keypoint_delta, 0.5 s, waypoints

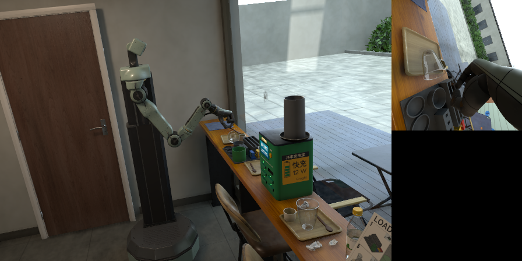R 178 722 2225, 35 89 -30, 74 -7 67, 0, tips 23 44 128, 25 67 131, 8 53 78, -14 51 69. Base. Camera 881, -3 31 95, 99 11 0

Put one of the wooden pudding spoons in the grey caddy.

R531511377461499478469499465t500503498i500497498m500500501r500500500 B500500500
